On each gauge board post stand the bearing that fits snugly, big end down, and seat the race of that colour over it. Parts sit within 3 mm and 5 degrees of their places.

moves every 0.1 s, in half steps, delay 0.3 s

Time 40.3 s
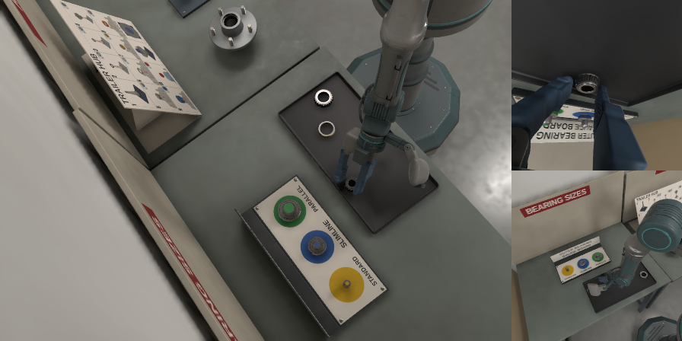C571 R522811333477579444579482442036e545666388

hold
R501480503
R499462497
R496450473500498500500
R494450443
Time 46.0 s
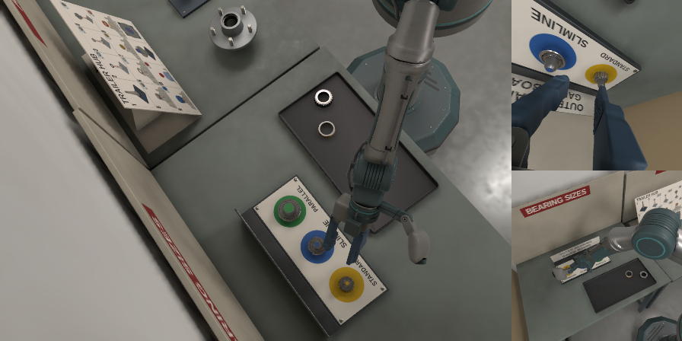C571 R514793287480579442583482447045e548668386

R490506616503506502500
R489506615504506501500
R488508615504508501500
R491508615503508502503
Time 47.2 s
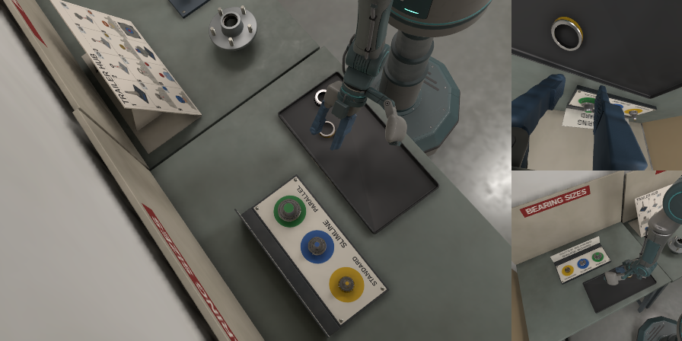C571 R509797361470581450573486433051e534650402

R500502507500502500500
hold
hold
hold
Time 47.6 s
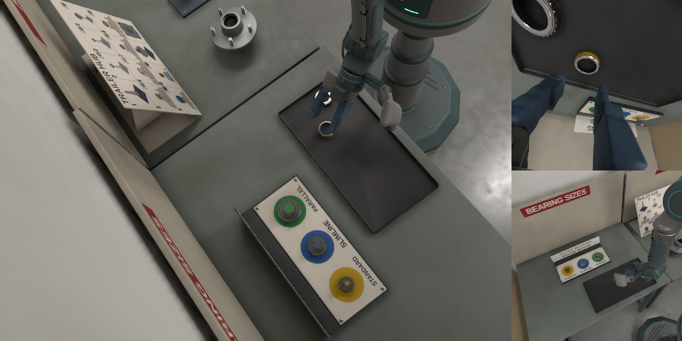C571 R508800371468581451571487431051e529653402

hold
R500500500
R501500498
hold
hold
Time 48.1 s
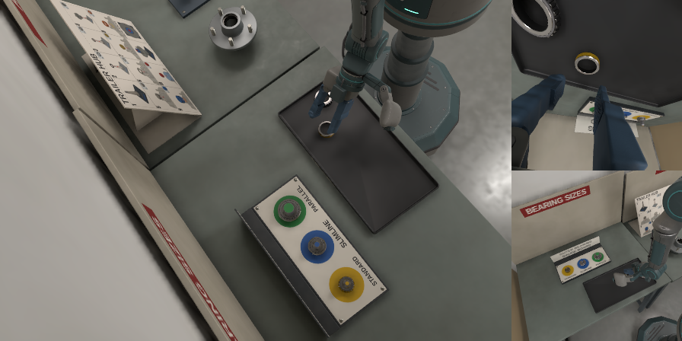C571 R508800371467581452570487430051e530653402

hold
R501510503
R501522503
R501532503
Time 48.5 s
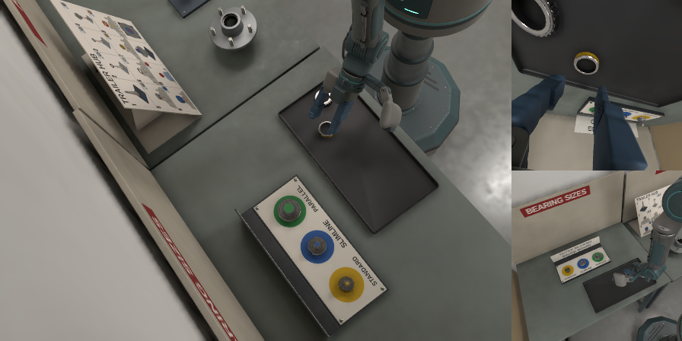C571 R508801370467581452570487430051e530653402

R500532504
R500528504
R500522504
R501514503
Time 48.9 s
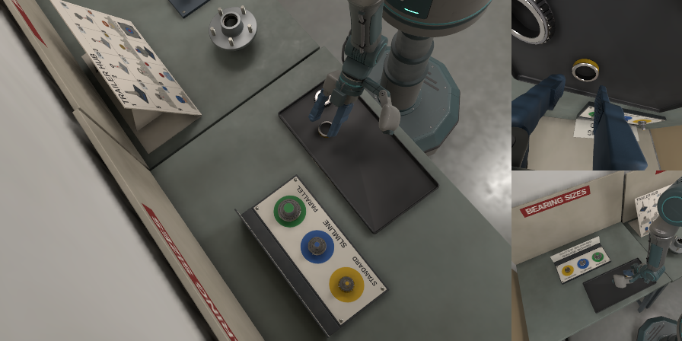C571 R508806370468581452570487430051e528657400

R501508503
R502504501
hold
hold
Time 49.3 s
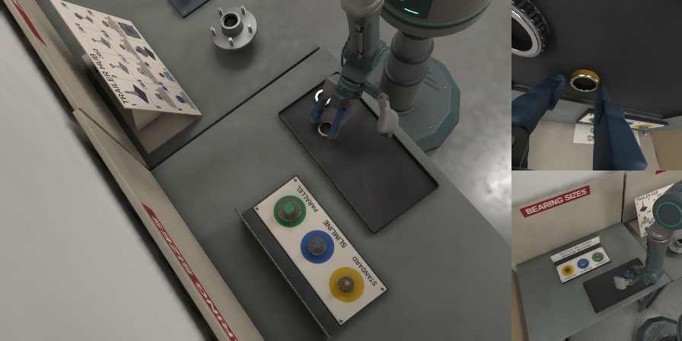C571 R508811371467581451570486430051e527663399

R501496503500500500478
hold
R501498503
hold
hold
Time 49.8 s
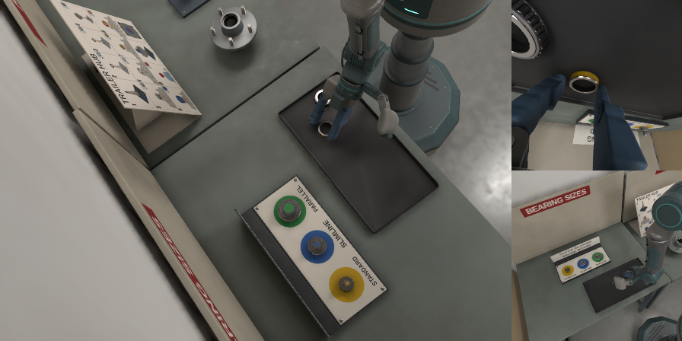C571 R508811371467581452570486430051e527664398

hold
hold
hold
R502480501
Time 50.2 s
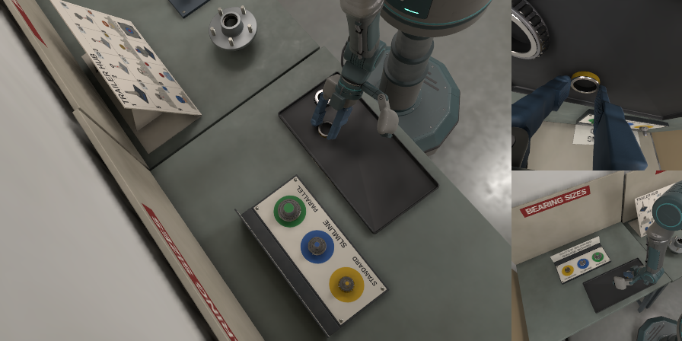C571 R508811371467581452570486430042e527664398

R501464494
R503454467500496500500
R507456434500492500500
R509464409500488500500
R511476398500486500500
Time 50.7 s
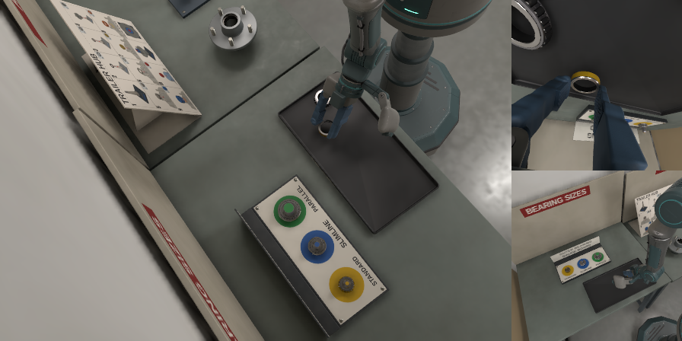C571 R508807370468581451570486430042e528660399

R510480396500488500500
R511482397498488499500
R511480396498488499500
R510482396498490499500
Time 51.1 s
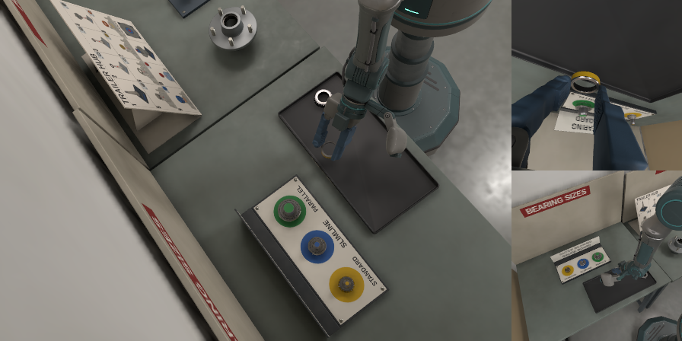C571 R509801350471581450576487436042e535654398

R509482397498490499500
R511482397497490500500
R511482396499492502500
R511486397500492500500
